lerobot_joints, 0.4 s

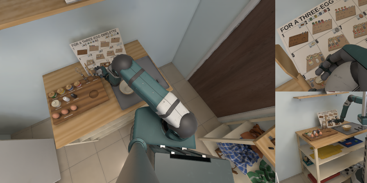R joints -53 69 92 -56 79, 455 586 986, -3 94 -33, 100 3 -1, 30, tips 15 24 124, 21 69 125, 4 69 125. Torso joints 800. Base. Camera -2 179 1727, 39 4 -92, 10 -100 0
{"j1.pos": -53.1, "j2.pos": 69.4, "j3.pos": 92.1, "j4.pos": -55.8, "j5.pos": 78.5, "grip.pos": 31, "thumb_x.pos": 15.3, "thumb_y.pos": 24.2, "thumb_z.pos": 124.0, "index_x.pos": 21.2, "index_y.pos": 69.0, "index_z.pos": 125.3, "middle_x.pos": 3.7, "middle_y.pos": 69.5, "middle_z.pos": 125.4, "t1.pos": 799.7, "forward.pos": 0.0, "left.pos": 0.0, "turn_left.pos": 0.0}

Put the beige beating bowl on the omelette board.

{"j1.pos": -51.9, "j2.pos": 58.1, "j3.pos": 105.8, "j4.pos": -49.8, "j5.pos": 89.0, "grip.pos": 32, "thumb_x.pos": 15.5, "thumb_y.pos": 24.2, "thumb_z.pos": 124.1, "index_x.pos": 21.2, "index_y.pos": 69.0, "index_z.pos": 125.3, "middle_x.pos": 3.7, "middle_y.pos": 69.7, "middle_z.pos": 125.5, "t1.pos": 799.6, "forward.pos": 0.0, "left.pos": 0.0, "turn_left.pos": 0.0}
